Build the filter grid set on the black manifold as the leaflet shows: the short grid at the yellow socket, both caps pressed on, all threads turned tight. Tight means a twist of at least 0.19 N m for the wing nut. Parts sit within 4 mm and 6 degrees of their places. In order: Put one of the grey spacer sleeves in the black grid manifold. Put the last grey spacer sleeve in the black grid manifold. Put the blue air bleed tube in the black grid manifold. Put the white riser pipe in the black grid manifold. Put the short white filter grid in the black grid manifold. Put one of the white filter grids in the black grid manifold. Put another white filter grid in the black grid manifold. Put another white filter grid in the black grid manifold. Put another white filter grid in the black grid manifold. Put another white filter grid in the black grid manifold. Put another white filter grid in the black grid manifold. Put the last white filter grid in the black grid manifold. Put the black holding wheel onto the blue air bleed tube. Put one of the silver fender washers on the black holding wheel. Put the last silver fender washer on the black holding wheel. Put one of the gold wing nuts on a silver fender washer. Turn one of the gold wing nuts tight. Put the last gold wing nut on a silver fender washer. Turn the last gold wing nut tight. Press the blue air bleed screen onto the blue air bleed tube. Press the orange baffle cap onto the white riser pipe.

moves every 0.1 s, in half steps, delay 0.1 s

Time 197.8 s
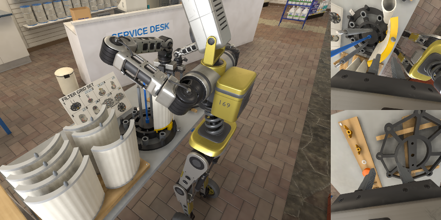C540 R527692582500600500580500441060e580602548 L501632466500600501589500455030e456564413

L456498461497504500503
L442498456497504500500e477508430
L421498444500504500500e478512407
L409496438500506500500
L405498436500506500500
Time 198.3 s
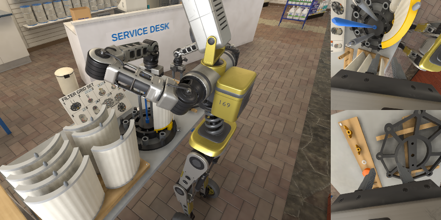C540 R528692582500600500580500441060e580602548 L486632454500600500588500452033e449567392

L403500438498506501500
L402500439498506501503
L400502440498504501500
L402502439498504501500e514526425
L402502439500506500500e516524435
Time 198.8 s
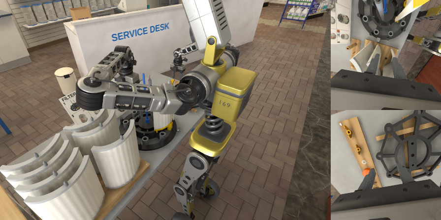C540 R527692582500600500580500441060e580602548 L456632435501600500585499447036e448577365

L400504440501506502500e516524445
L402508439500506503500
L403508438498506501500
L409510438498504501500
L417514442498504501500
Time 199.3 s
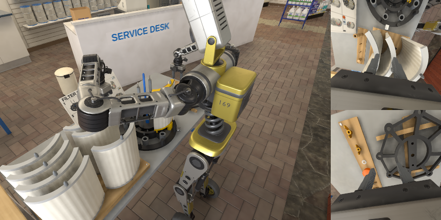C540 R528692582500600500580500441060e580602548 L429633417501600500581500442036e452584350

L439520458
L465526476
L486520491
L496508498
L498500501501502502500
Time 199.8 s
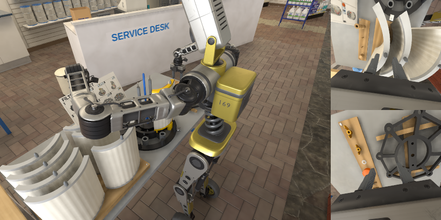C540 R527692582500600500580500441060e580602548 L418639409500600500581499441036e453588347

hold
L500500500500500500500
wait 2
L501520502
L501540502500500500497
L501554502
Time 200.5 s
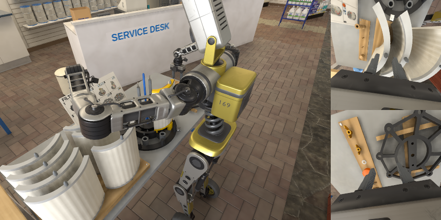C540 R528692582500600500580500441060e580602548 L418640409500600500580500440036e453588346

L501558502e498508501
L500550500e498504501
L500536500
L500520500
hold
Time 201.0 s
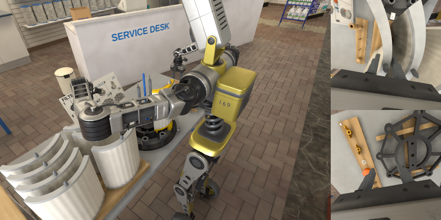C540 R528692582500600500580500441060e580602548 L418654410500600500580500440033e453591347

L500500500
L500500500500500500467
hold
hold
hold
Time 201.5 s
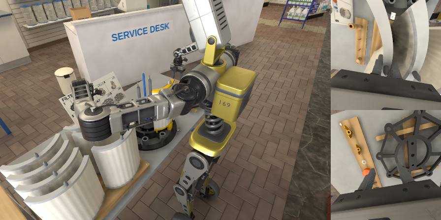C540 R527692582500600500580500441060e580602548 L418655410500600500580500440019e453591347

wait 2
L500474500
L501450502
L502442513500504500500
L506450531500512500500
L509462556501524502500
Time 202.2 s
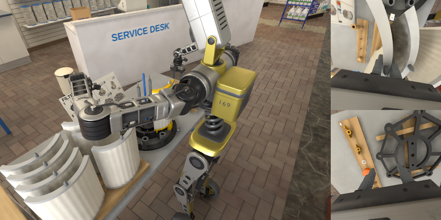C540 R527692582500600500580500441060e580602548 L418647411501600500580499439019e452589347

L515476574501532502500
L522482579501536502500
L532484576500540500500e484476555
L544484569500542500500
L552484556501540502500
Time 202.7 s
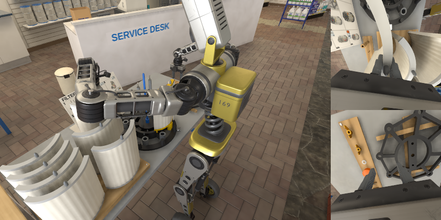C540 R527692582500600500580500441060e580602548 L424640429500600500557499418019e447584361

L549486538501532502500
L545488524500524500500
L555490516502520499500
L570488517502516499500
L576486525500504500500
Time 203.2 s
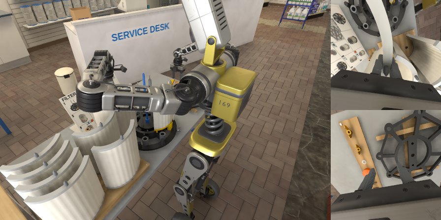C540 R527692582500600500580500441060e580602548 L438637439500600500531500405019e446581368

L574488535500492500500
L569492546500482500500e499476548
L564494549500476500500e500474557
L559494548502478499500e502478556
L556494545502480499500
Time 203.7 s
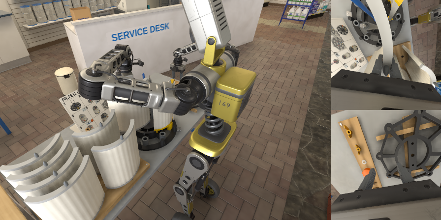C540 R527692582500600500580500441060e580602548 L458635450499600499540500408019e445576379

L551496542500482500500
L547496540500482500500
L544498539502482499500
L542498539503480500500
L535498534501476502500
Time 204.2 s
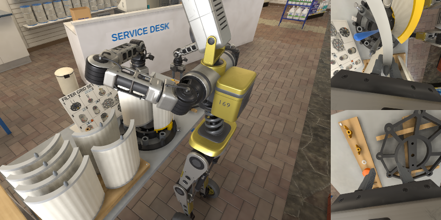C540 R527692582500600500580500441060e580602548 L472634461500600500556499417019e447572394

L529496528500474500500
L526496525500474500500
L525496526503472500500
L525498526503470500500
L522498526500470500500e517484530
